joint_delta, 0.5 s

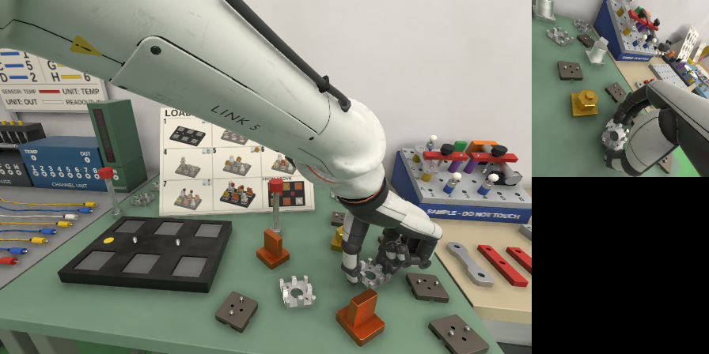R joints 17 23 95 -30 32 24, 714 -222 845, 0 0 -100, 83 -56 0, 60, tips 22 26 176, 34 106 178, 9 107 177, -14 57 94, -31 56 85. Torso joints 361. Base. Camera 312 -236 1180, 79 47 -40, 50 -86 -1

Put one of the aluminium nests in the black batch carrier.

R500500500500500500487t500505500i500492500m500492500r500500500l500500500
